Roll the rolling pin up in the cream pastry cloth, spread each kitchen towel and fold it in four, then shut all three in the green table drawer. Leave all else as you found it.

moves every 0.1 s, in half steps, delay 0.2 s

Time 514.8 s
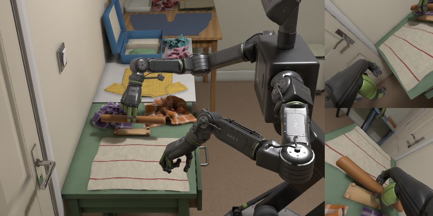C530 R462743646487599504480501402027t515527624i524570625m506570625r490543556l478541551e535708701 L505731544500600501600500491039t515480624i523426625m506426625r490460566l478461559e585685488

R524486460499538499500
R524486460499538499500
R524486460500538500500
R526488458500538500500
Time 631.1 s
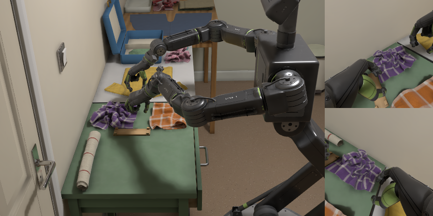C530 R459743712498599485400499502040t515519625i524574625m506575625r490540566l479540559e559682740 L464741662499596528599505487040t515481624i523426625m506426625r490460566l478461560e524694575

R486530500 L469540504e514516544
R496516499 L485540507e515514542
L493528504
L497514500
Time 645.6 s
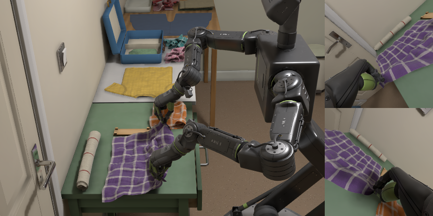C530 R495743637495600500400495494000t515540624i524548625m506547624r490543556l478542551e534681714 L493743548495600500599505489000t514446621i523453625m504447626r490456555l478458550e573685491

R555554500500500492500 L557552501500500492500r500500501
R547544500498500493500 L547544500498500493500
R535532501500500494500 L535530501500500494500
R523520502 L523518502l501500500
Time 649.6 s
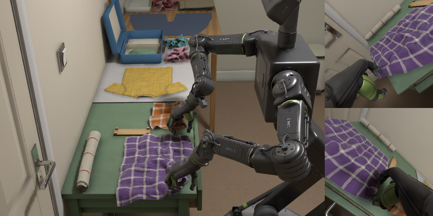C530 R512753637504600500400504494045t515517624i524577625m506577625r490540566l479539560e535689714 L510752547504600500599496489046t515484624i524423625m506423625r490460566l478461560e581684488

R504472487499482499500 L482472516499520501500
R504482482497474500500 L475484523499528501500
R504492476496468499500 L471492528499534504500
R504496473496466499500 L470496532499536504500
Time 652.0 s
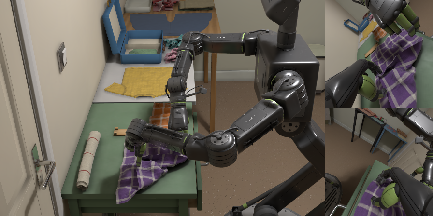C530 R515746603514599499493500400045t515517624i524577625m506577625r490540566l479539560e527681700 L469747581487599502501502400046t515484624i524423625m506423625r490460566l478461560e539694518

R506538459 L463532533
R506532464 L468528528
R505522477 L479518522
R503512489499500501500 L490508513
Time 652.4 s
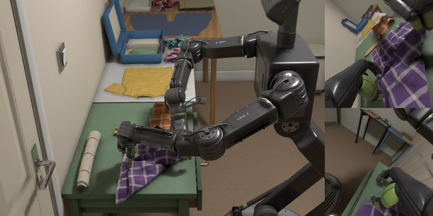C530 R517753594514599500498500400045t515517624i524577625m506577625r490540566l479539560e525686690 L460754589487599502499502400046t515484624i524423625m506423625r490460566l478461560e531697531

R503504497
hold
hold
hold
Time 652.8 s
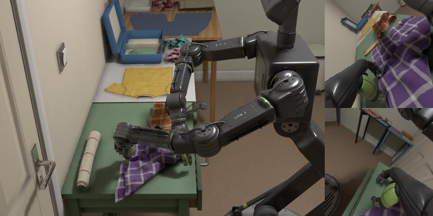C530 R517756591514599500498500400045t515517624i524577625m506577625r490540566l479539560e525688686 L458756591486599502500502400046t515484624i524423625m506423625r490460566l478461560e529698537

R504494504 L501496501t500495500i500505500m500505500
R509490505 L502494504
R514484508 L502492504t500495500i500505500m500505500
R520480511 L503490506t500496500i500505500m500505500
R523474514 L503488506t500496500i500505500m500505500
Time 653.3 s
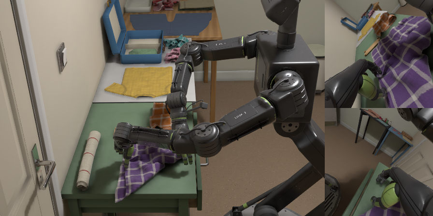C530 R517755591514599499498500400045t515517624i524577625m506577625r490540566l479539560e525688687 L457756591486599502500502400038t515480624i524427625m506427625r490460566l478461560e529698537

R526470516 L503488506t500496500i500505500m500505500
R527470518 L503488506t500496500i500505500m500505500
R527470518 L503486506t500496500i500505500m500505500
R526468519 L502486504t500496500i500505500m500505500
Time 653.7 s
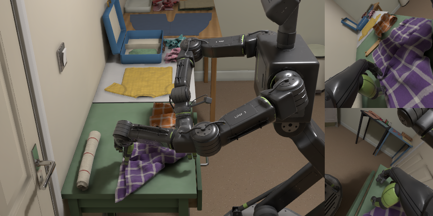C530 R522750594514599499498500400045t515517624i524577625m506577625r490540566l479539560e525684691 L457754592486599502500502400028t515475624i524433625m506433625r490460566l478461560e529697537

R522468524e505474527 L502486504t500495500i500506500m500505500
R518470525e506474525 L503488506t500495500i500506500m500505500e494488503
R515470525 L503488506t500495500i500506500m500505500
R512472525 L502486504t499495500i500506500m500505500
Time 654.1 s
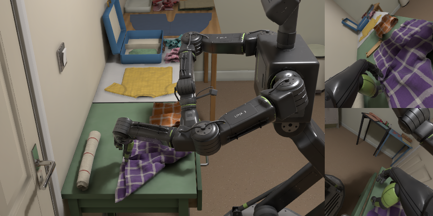C530 R527744598514599499498500400045t515517624i524577625m506577625r490540566l479539560e526679696 L457751593486599502500502400016t515470624i524439626m506439625r490460566l478461560e529696537

R509478522 L506486503t499495500i500506500m500505500
R507484515 L511482497501494499500t500495500i499507499m500505500
R507490510 L517478488501486499500t500495500i499507499m500505500
R504494504 L525472477503478497500t500494500m500506500
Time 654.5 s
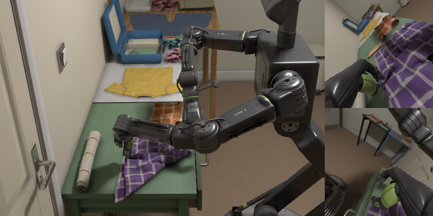C530 R529738603514599499498500400045t515517624i524577625m506577625r490540566l479539560e528675702 L458749594486599502500502400003t515464625i524447626m506446626r490460566l478461560e528694536

L532468470501472496500t500493500
L537468464501468496500t501492499
L540470461503466494500m500502499
L543476461503464494500t501491497i499504499m499504498r500500499l501500499
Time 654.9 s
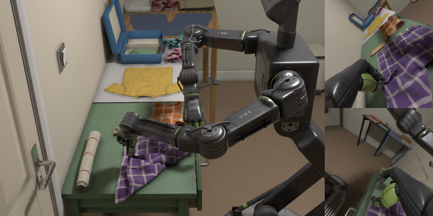C530 R530737605514599499498500400045t515517624i524577625m506577625r490540566l479539560e528674703 L463744589488599501515503401000t514462626i524451625m506452626r490460566l478461560e533692525

L544484462503464494500t502486495i498506498m499506497r500500497l501500497
L546494461503464494500t502484494i497508497m499507496
L547502459503464494500r500500497l501500497e546482452
L549504461501464493500r500500497e548482455
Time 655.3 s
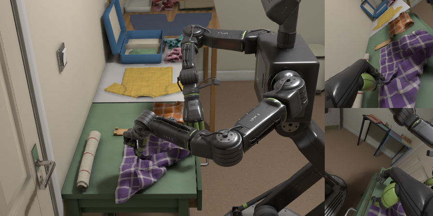C530 R530737604514599499498500400045t515517624i524577625m506577625r490540566l479539560e528674703 L471739580491600500541504409000t514459625i525451625m506453626r490460565l479461559e543689511

L547502462500464494500r500500497l500500498
L547504462501464496500r500500497l500500498
L546506461501464496500r500500497l500500498
L546508461501464496500r500499497l500499498
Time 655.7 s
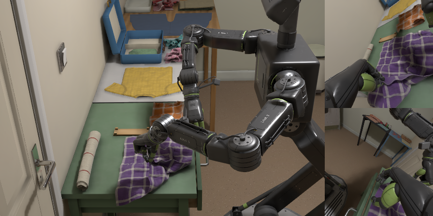C530 R530737604514599499498500400045t515517624i524577625m506577625r490540566l479539560e528674703 L482740571496600499564502423000t514459625i524451625m506453626r490460561l479461555e554685501

L546510464501466496500l500499498
L542514468501468496500r500499498l500499498
L539520471500470497500r500499498
L539524474499474499500l500499499
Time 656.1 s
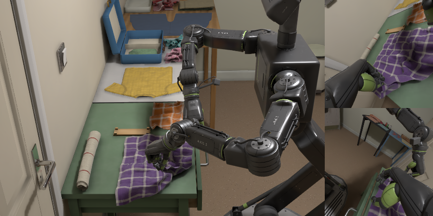C530 R530737604514599500498500400045t515517624i524577625m506577625r490540566l479539560e528674703 L492742562498600500582501443000t514459625i524451625m506453626r490459558l479460553e565684494

L538526475500476500500r500498499
L536528476500476500500
L536530476500476500500
L536530476500476500500
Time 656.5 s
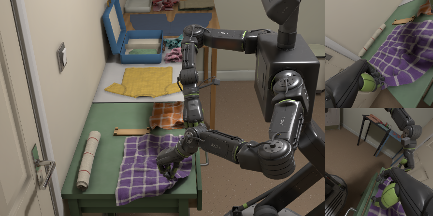C530 R530737604514599500498500400045t515517624i524577625m506577625r490540566l479539560e528674703 L500748555500600500592500461000t514459625i524451625m506453626r490458556l478459551e574684491

L535528478500476500500
L532524481500480500500
L526520484499482499500
L521514490499488499500
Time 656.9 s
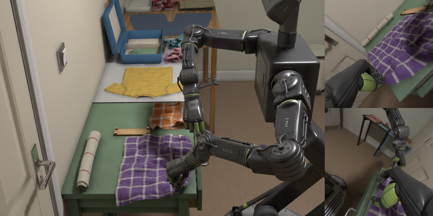C530 R530737604514599500498500400045t515517624i524577625m506577625r490540566l479539560e528674703 L507755550499600501598501478000t514459625i524451625m506453626r490457556l478459551e580684489

L514508494500492500500
L506502497
hold
L501498501
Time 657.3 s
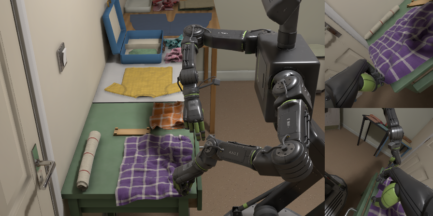C530 R530737604514599500498500400045t515517624i524577625m506577625r490540566l479539560e528674703 L511758547500600500599500488000t514459625i524451625m506453626r490457556l478459551e583684488

hold
L503498500
L503498494
L504500487
L504500484
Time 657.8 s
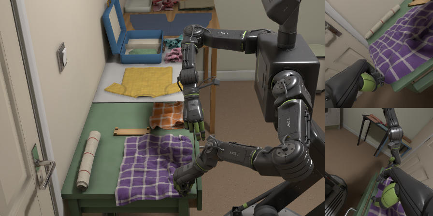C530 R530737604514599500498500400045t515517624i524577625m506577625r490540566l479539560e528674703 L512759547500600500599500489000t514459625i524451625m506453626r490457556l478459551e583684488

L504500484
L501498490
hold
L501496501
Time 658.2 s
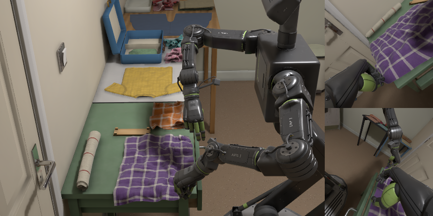C530 R530737604514599500498500400045t515517624i524577625m506577625r490540566l479539560e528674703 L512759543500600500599500489000t514459625i524451625m506453626r490457556l478459551e585682488

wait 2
Lt501502500i500497501m500497501
hold
Lt501505500
Lt500506500i500498500m499497500
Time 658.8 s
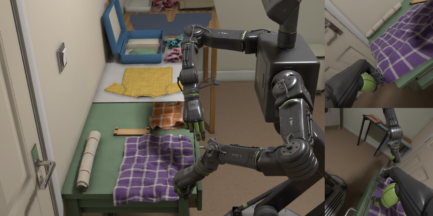C530 R530737604514599500498500400045t515517624i524577625m506577625r490540566l479539560e528674703 L512759543500600500599500489000t515460625i524450626m506451626r490457556l478459551e585682487

Lt499507501i500497501m500496502
Lt499508501i500497501m499496502
Lt499508501i500497501m499495502
Lt499507501i500497501
